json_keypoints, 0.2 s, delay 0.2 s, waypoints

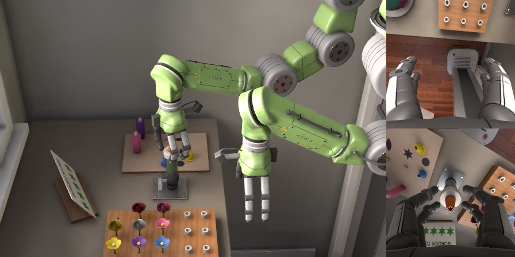R 521 -75 146, 0 0 -100, -39 92 0, 46, tips 18 -31 147, 18 31 146, -18 31 146, -18 -31 147. L 346 177 207, 0 0 -100, 0 -100 0, 126, tips 18 74 147, 18 -74 147, -18 -74 147, -18 74 147. Base. Camera 573 1171 1168, -7 -79 -60, -100 8 0
{"right": {"points": [521.7, -74.2, 265.9, 534.2, -105.2, 146.0, 508.3, -44.1, 145.8], "thumb": [18.4, -30.9, 146.6], "index": [18.4, 31.4, 146.2], "middle": [-18.4, 30.9, 146.3], "ring": [-18.4, -30.5, 146.5]}, "left": {"points": [346.2, 176.7, 326.9, 346.0, 103.6, 206.9, 346.0, 249.7, 206.8], "thumb": [18.4, 74.0, 146.6], "index": [18.4, -74.1, 146.5], "middle": [-18.4, -74.1, 146.5], "ring": [-18.4, 74.1, 146.5]}, "base": [0.0, 0.0, 0.000]}

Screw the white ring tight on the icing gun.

{"right": {"points": [521.3, -74.1, 265.9, 531.5, -99.3, 146.0, 510.7, -49.9, 145.8], "thumb": [18.3, -22.9, 146.6], "index": [18.4, 23.4, 146.2], "middle": [-18.4, 22.9, 146.3], "ring": [-18.4, -22.5, 146.5]}, "left": {"points": [346.1, 176.5, 326.8, 346.0, 103.4, 206.8, 346.0, 249.5, 206.8]}, "base": [-0.7, 0.1, 0.000]}
